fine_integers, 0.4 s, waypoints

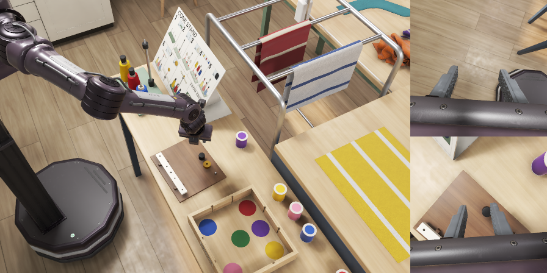R 443 -523 112, 27 21 -94, 60 -80 -1, 36. L 228 477 133, 42 0 -91, 0 -100 0, 64. Base. Camera -126 -1197 1327, 39 44 -81, 74 -67 0
44273,-52325,11202,-28284,-9452,-5016,3600,22824,47687,13348,-30664,37,-6810,6415,0,0,0

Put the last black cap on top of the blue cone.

44126,-54402,7383,-28006,-10258,-4998,3600,22865,47686,13317,-30677,30,-6808,6415,2,-1,1
